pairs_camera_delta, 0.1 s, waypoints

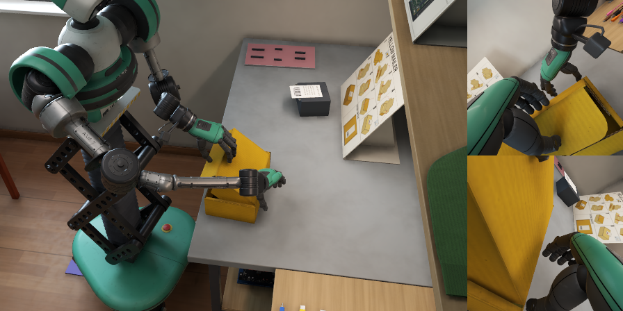R 105 121 1504, 27 66 70, 26 -75 61, 70, tips 15 4 124, 21 90 126, 4 89 125, -12 90 121, -28 91 108. L -43 9 1482, 26 72 64, -94 4 34, 49, tips 15 -15 125, 21 -79 126, 4 -80 125, -12 -80 121, -27 -82 109. Base. Camera 2000, -1 -72 -70

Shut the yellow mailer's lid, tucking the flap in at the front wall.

R: position x=-6 y=-1 z=+1 rotation rx=+1.9 ry=-1.4 rz=-0.6 thumb thumb_x=+0 thumb_y=+0 thumb_z=+0 index index_x=+0 index_y=+0 index_z=+0 middle middle_x=+0 middle_y=+0 middle_z=+0 ring ring_x=+0 ring_y=+0 ring_z=+0 little little_x=+0 little_y=+0 little_z=+1 | L: position x=-1 y=+3 z=+5 rotation rx=-1.1 ry=+3.8 rz=-3.1 grip=+1 thumb thumb_x=+0 thumb_y=+1 thumb_z=-1 index index_x=+0 index_y=+0 index_z=+0 middle middle_x=+0 middle_y=-1 middle_z=+0 ring ring_x=+0 ring_y=+0 ring_z=+0 little little_x=-1 little_y=+0 little_z=+0 | base forward=+0 left=+0 turn_left=-0.1
